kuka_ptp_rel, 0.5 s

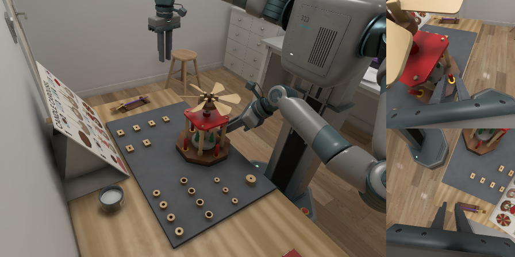R joints 111 65 -107 115 -82 88 -58, 523 -389 223, 1 0 -100, 96 27 1, 25. L joints 57 34 -82 135 -143 69 39, 464 -25 67, 33 -55 -77, -86 -51 0, 25. Torso joints 756. Base. Camera 952 495 622, -44 -65 -62, -85 52 6

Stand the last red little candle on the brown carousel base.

L: PTP_REL {A1 2.79, A2 3.67, A3 2.16, A4 5.32, A5 4.47, A6 2.39, A7 0.75}
